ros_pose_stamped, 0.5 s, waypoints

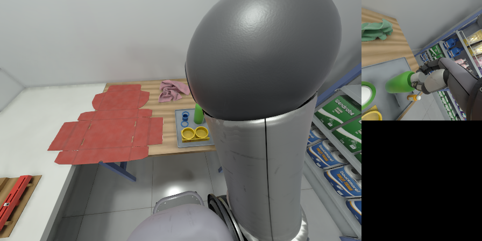R 461 -304 212, 0 0 -100, 24 -97 -1, 20, tips 13 23 104, 20 55 105, 5 56 105, -8 36 47. Base. Camera 122 -18 573, 57 -14 -81, -23 -97 0
pose: {position: {x: 0.4611, y: -0.3040, z: 0.2115}, orientation: {x: -0.993, y: -0.119, z: 0.001, w: 0.002}}
gripper: {position: 0.0203}
thumb: {thumb_x: 0.0129, thumb_y: 0.0227, thumb_z: 0.1043}
index: {index_x: 0.0202, index_y: 0.0553, index_z: 0.1053}
middle: {middle_x: 0.0045, middle_y: 0.0560, middle_z: 0.1053}
ring: {ring_x: -0.0083, ring_y: 0.0361, ring_z: 0.0468}
base: {forward: 0.0000, left: 0.0000, turn_left: 0.000}

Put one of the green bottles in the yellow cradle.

pose: {position: {x: 0.4484, y: -0.2779, z: 0.2177}, orientation: {x: -0.979, y: 0.206, z: 0.002, w: 0.000}}
gripper: {position: 0.0058}
thumb: {thumb_x: 0.0159, thumb_y: 0.0517, thumb_z: 0.0922}
index: {index_x: 0.0177, index_y: 0.0395, index_z: 0.0994}
middle: {middle_x: 0.0045, middle_y: 0.0411, middle_z: 0.0990}
ring: {ring_x: -0.0083, ring_y: 0.0357, ring_z: 0.0474}
base: {forward: -0.0002, left: -0.0001, turn_left: 0.000}
